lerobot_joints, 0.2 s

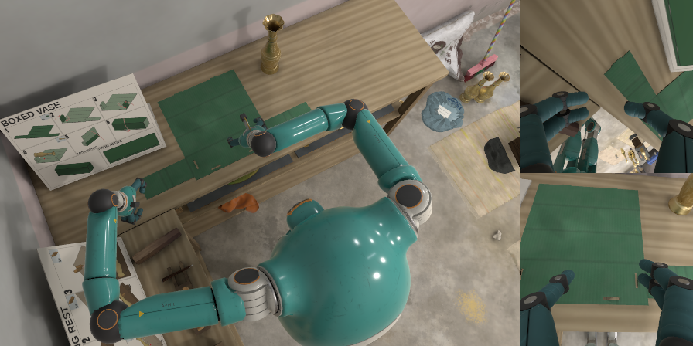R joints 85 29 -65 104 -139 97 -10, 523 13 92, 58 -2 -81, 7 -99 7, 92, tips 0 -55 146, 12 54 147, -12 54 147. L joints 53 95 -44 100 -73 68 -27, 460 416 96, 16 -25 -95, 70 -66 29, 44, tips 0 31 129, 12 -30 130, -12 -30 130. Torso joints 462. Base. Camera 32 247 1325, 26 -16 -95, -47 -88 3
{"right_j1.pos": 85.1, "right_j2.pos": 28.8, "right_j3.pos": -65.1, "right_j4.pos": 104.5, "right_j5.pos": -138.9, "right_j6.pos": 97.2, "right_j7.pos": -9.9, "right_grip.pos": 73, "right_thumb_x.pos": 0.0, "right_thumb_y.pos": -55.1, "right_thumb_z.pos": 145.8, "right_index_x.pos": 11.5, "right_index_y.pos": 54.3, "right_index_z.pos": 147.1, "right_middle_x.pos": -11.5, "right_middle_y.pos": 54.2, "right_middle_z.pos": 147.1, "left_j1.pos": 53.1, "left_j2.pos": 95.5, "left_j3.pos": -44.4, "left_j4.pos": 99.5, "left_j5.pos": -72.7, "left_j6.pos": 68.0, "left_j7.pos": -26.6, "left_grip.pos": 35, "left_thumb_x.pos": 0.0, "left_thumb_y.pos": 31.3, "left_thumb_z.pos": 129.3, "left_index_x.pos": 11.5, "left_index_y.pos": -30.3, "left_index_z.pos": 130.4, "left_middle_x.pos": -11.5, "left_middle_y.pos": -30.3, "left_middle_z.pos": 130.4, "t1.pos": 461.6, "forward.pos": 0.0, "left.pos": 0.0, "turn_left.pos": 0.0}

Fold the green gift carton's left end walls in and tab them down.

{"right_j1.pos": 84.9, "right_j2.pos": 28.8, "right_j3.pos": -65.2, "right_j4.pos": 104.4, "right_j5.pos": -138.9, "right_j6.pos": 97.1, "right_j7.pos": -10.0, "right_grip.pos": 73, "right_thumb_x.pos": 0.0, "right_thumb_y.pos": -55.1, "right_thumb_z.pos": 145.8, "right_index_x.pos": 11.5, "right_index_y.pos": 54.5, "right_index_z.pos": 147.0, "right_middle_x.pos": -11.5, "right_middle_y.pos": 54.5, "right_middle_z.pos": 147.0, "left_j1.pos": 59.0, "left_j2.pos": 92.8, "left_j3.pos": -49.1, "left_j4.pos": 99.4, "left_j5.pos": -79.4, "left_j6.pos": 68.0, "left_j7.pos": -37.9, "left_grip.pos": 36, "left_thumb_x.pos": 0.0, "left_thumb_y.pos": 31.2, "left_thumb_z.pos": 129.0, "left_index_x.pos": 11.5, "left_index_y.pos": -30.9, "left_index_z.pos": 130.6, "left_middle_x.pos": -11.5, "left_middle_y.pos": -30.9, "left_middle_z.pos": 130.6, "t1.pos": 461.7, "forward.pos": 0.2, "left.pos": 0.1, "turn_left.pos": 0.0}
